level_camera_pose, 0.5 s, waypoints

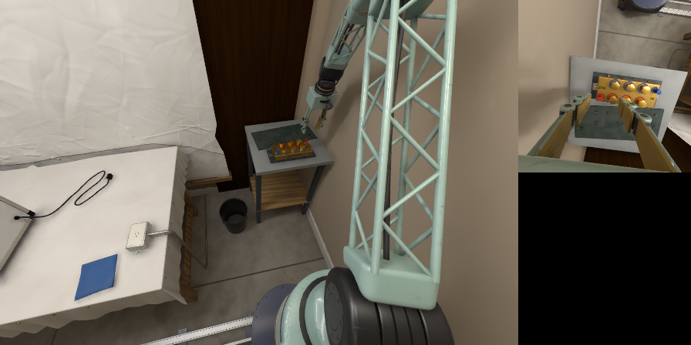R 297 661 886, -2 99 12, -98 0 -20, 70. Camera 859, 0 77 64, 100 0 0
R574665471498599512402500480070

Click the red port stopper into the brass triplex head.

done
